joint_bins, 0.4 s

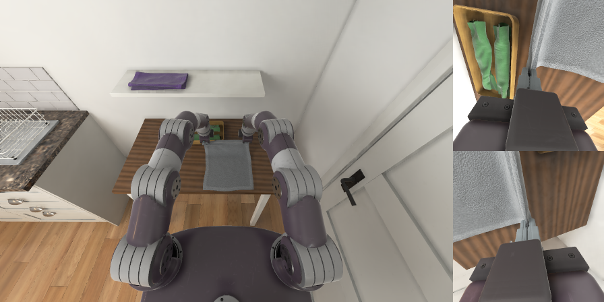R joints -8 61 13 56 -3 32 -80, 655 -107 125, 30 2 -95, 95 1 30, 5. L joints -8 62 12 56 -3 33 -81, 655 114 122, 29 -1 -96, -96 0 -29, 5. Torso joints 817. Base. Head 0 52. Camera 21 0 846, 61 0 -79, 0 -100 0

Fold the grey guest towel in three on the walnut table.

128 136 124 120 130 132 125 7 128 136 125 120 128 131 127 10 128 128 128 128 128 128
